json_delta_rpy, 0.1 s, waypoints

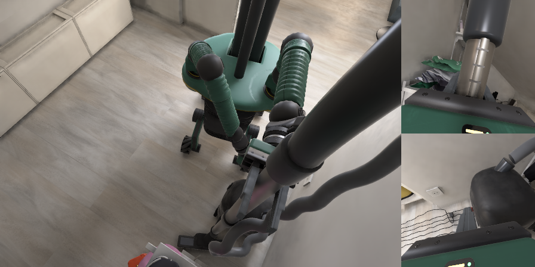R 418 221 436, 19 62 -76, 95 -31 -2, 0. L 772 119 1097, 98 -11 19, -12 -99 0, 42. Base. Camera 865 30 1514, -45 -11 -88, -30 95 4

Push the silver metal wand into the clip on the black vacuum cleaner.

{"right": {"position": {"x": 0.2, "y": -0.4, "z": 0.3}, "rotation": {"roll": 0.2, "pitch": 0.1, "yaw": -0.2}}, "left": {"position": {"x": 1.9, "y": 0.6, "z": 4.0}, "rotation": {"roll": 0.5, "pitch": -1.0, "yaw": 0.4}, "grip": 0.30}, "base": {"forward": 0.1, "left": 0.2, "turn_left": 0.0}}
